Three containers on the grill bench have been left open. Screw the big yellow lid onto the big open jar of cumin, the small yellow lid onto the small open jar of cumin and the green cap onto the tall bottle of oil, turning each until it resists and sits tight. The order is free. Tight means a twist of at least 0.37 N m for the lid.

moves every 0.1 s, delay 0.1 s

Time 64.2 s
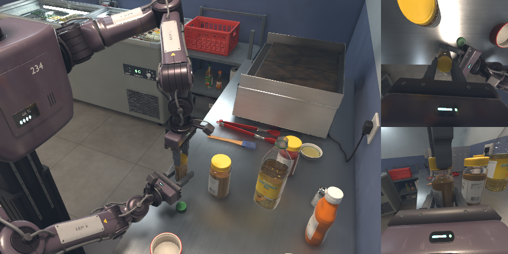C538 R498674419569501572572500431041e413627322 L493659414500600500451500413038e481563482

L499502500500528500500
L499501500500540499500e500495495
L498501500500549499500
L498501500500553500500
L499501500500553500500e500492493
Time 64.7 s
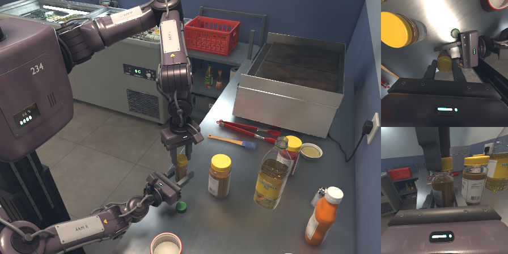C538 R498674419569500572572500431041e413627322 L493659414500600500407500462038e481561481

L499501500500553500500
L499501500500553499500
L498502500501553499500
L498502500501554499500
L499502500501554500500
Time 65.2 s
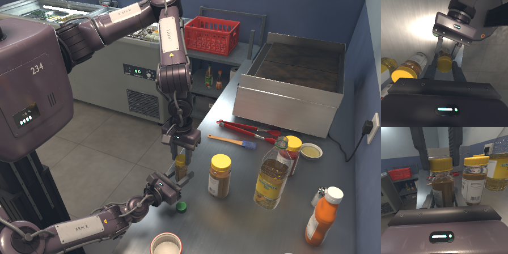C538 R498674419569500572572501431041e413627323 L493659414500600500418500557038e480557480

L499501500500553500500e502502495
L499502500500553499500e502505499
L499502500500553499500
L499502500501553499500
L499501499501554499500e503504496
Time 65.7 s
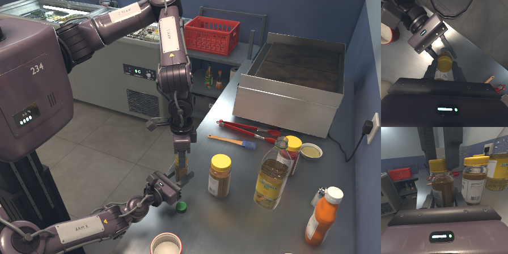C538 R498674419569500572572501431041e413627323 L493659414499600499504501600038e480557480

L498502499500554499500
L499502500500553499500
L499502500500553499500e502503495
L499502500500553499500
L498502500500553499500
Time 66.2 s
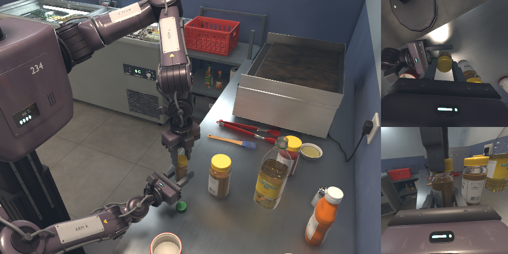C538 R498674419569500572572500431041e413627323 L493659414499600499586501550038e480557479

L499501499500553499500e502503496
L498502499500554499500
L498502500500554499500
L498501500500554499500e501502498
L498502500500553499500
